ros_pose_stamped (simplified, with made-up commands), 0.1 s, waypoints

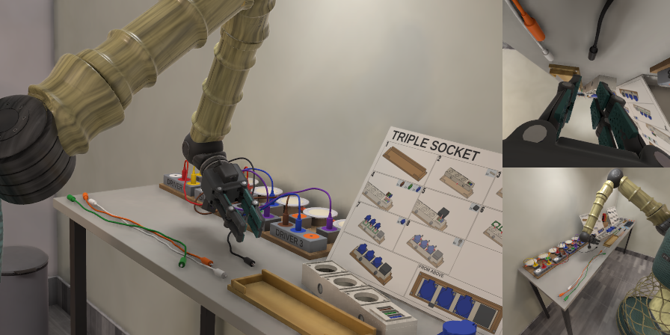R 554 -404 921, -54 -67 -51, 73 -67 12, 28. Camera -924 -935 1422, 91 33 -24, 35 -94 4
pose: {position: {x: 0.5537, y: -0.4036, z: 0.9208}, orientation: {x: 0.807, y: 0.318, z: -0.431, w: 0.247}}
gripper: {position: 0.0279}

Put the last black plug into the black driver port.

pose: {position: {x: 0.5576, y: -0.4020, z: 0.8928}, orientation: {x: 0.754, y: 0.366, z: -0.490, w: 0.241}}
